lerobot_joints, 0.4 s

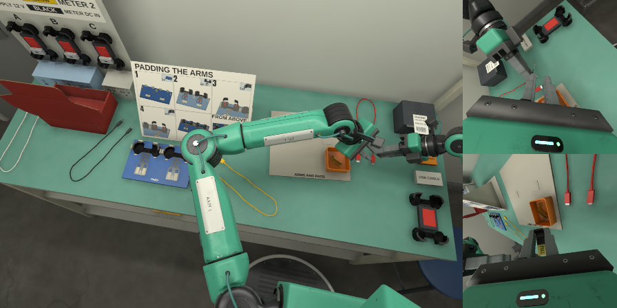R joints 82 49 -74 100 116 -66 46, 600 -129 142, 0 71 -70, 0 -70 -71, 17. L joints 94 28 -81 101 -70 58 -64, 558 -67 206, -1 -71 -71, -73 49 -48, 16. Torso joints 553. Base. Camera 145 271 996, 38 9 -92, 20 -98 -1
{"right_j1.pos": 81.6, "right_j2.pos": 49.3, "right_j3.pos": -74.3, "right_j4.pos": 100.1, "right_j5.pos": 116.0, "right_j6.pos": -65.5, "right_j7.pos": 45.9, "right_grip.pos": 16, "left_j1.pos": 93.6, "left_j2.pos": 28.4, "left_j3.pos": -80.8, "left_j4.pos": 100.7, "left_j5.pos": -70.0, "left_j6.pos": 57.5, "left_j7.pos": -63.8, "left_grip.pos": 14, "t1.pos": 553.0, "forward.pos": 0.0, "left.pos": 0.0, "turn_left.pos": 0.0}

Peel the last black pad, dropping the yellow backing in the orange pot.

{"right_j1.pos": 81.6, "right_j2.pos": 49.3, "right_j3.pos": -74.3, "right_j4.pos": 100.1, "right_j5.pos": 116.0, "right_j6.pos": -65.5, "right_j7.pos": 45.9, "right_grip.pos": 14, "left_j1.pos": 91.9, "left_j2.pos": 24.1, "left_j3.pos": -82.6, "left_j4.pos": 99.3, "left_j5.pos": -73.9, "left_j6.pos": 54.3, "left_j7.pos": -62.9, "left_grip.pos": 14, "t1.pos": 553.1, "forward.pos": 0.0, "left.pos": 0.0, "turn_left.pos": 0.0}
